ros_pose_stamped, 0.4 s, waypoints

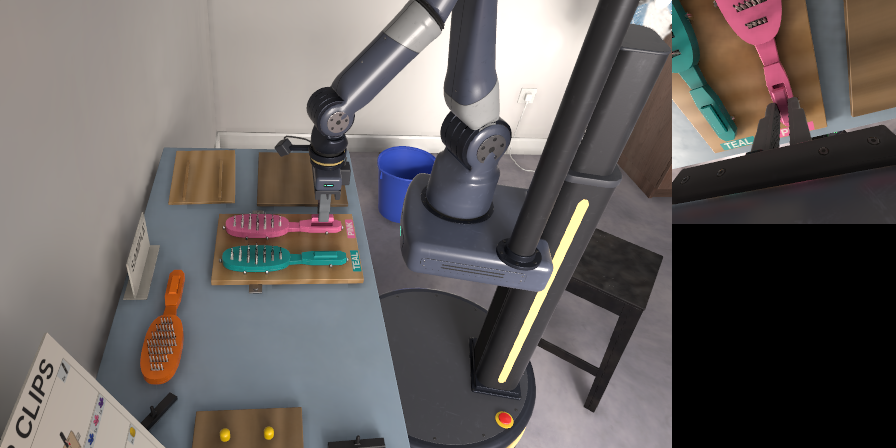R 341 164 55, 0 0 -100, 24 -97 0, 13. Base. Camera 237 1003 717, 7 -77 -63, -99 -15 8
pose: {position: {x: 0.3410, y: 0.1641, z: 0.0546}, orientation: {x: 0.993, y: 0.122, z: -0.002, w: 0.002}}
gripper: {position: 0.0129}
base: {forward: 0.0000, left: 0.0000, turn_left: 0.000}

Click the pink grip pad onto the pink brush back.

pose: {position: {x: 0.3418, y: 0.1641, z: 0.0524}, orientation: {x: 0.993, y: 0.122, z: -0.002, w: 0.002}}
gripper: {position: 0.0000}
